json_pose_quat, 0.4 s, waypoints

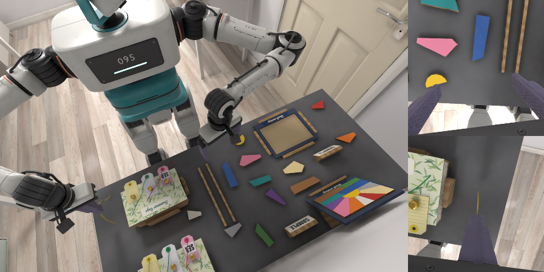R 430 -279 908, 0 1 -100, 11 -99 0, 0. L 378 190 908, 0 0 -100, 26 -96 0, 128. Base. Camera 680 73 1598, -47 10 -88, 36 93 -9
{"right": {"position": [0.430, -0.279, 0.908], "rotation": [0.003, -0.998, -0.056, -0.001], "gripper": 0.000}, "left": {"position": [0.378, 0.190, 0.908], "rotation": [0.001, 0.991, 0.133, 0.001], "gripper": 0.128}, "base": [0.000, 0.000, 0.000]}

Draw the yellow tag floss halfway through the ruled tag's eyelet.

{"right": {"position": [0.423, -0.278, 0.922], "rotation": [0.003, -0.998, -0.056, 0.001]}}
